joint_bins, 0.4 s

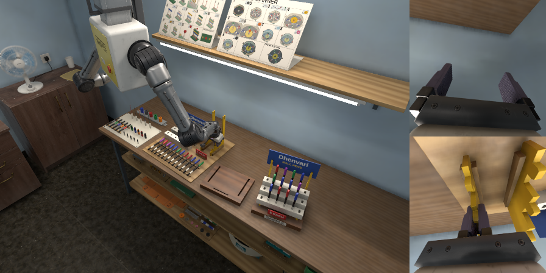R joints 12 31 -51 80 21 -48 28, 417 -227 72, 32 9 -94, -28 96 0, 8. L joints -42 17 19 133 12 -50 18, 271 409 305, 69 19 -70, -27 96 0, 94. Torso joints 656. Base. Camera -344 -1259 1171, 42 65 -63, 84 -55 -1

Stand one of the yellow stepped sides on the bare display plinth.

128 147 129 164 135 108 135 1 128 128 128 128 128 128 128 255 128 128 128 128
